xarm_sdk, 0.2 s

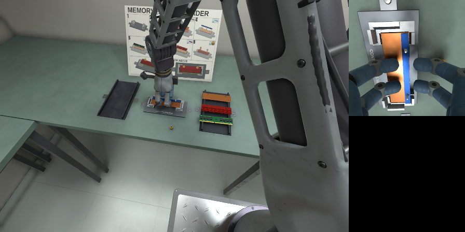R 721 319 25, 1 -2 -100, 100 0 1, 19, tips 18 -18 130, 18 17 130, -18 17 131, -18 -17 130. Camera 272 203 546, 58 10 -81, 17 -98 0
arm.set_servo_cartesian([721.4, 319.0, 25.1, 179.2, 0.9, 89.8])
arm.set_gripper_position(125)
arm.move_thumb(18.4, -17.9, 130.5)
arm.move_index(18.4, 16.7, 130.3)
arm.move_middle(-18.4, 16.8, 130.8)
arm.move_ring(-18.4, -16.7, 130.4)

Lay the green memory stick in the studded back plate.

arm.set_gripper_position(235)
arm.move_thumb(18.4, -25.8, 131.3)
arm.move_index(18.4, 25.7, 130.3)
arm.move_middle(-18.4, 25.8, 130.8)
arm.move_ring(-18.4, -25.0, 130.9)
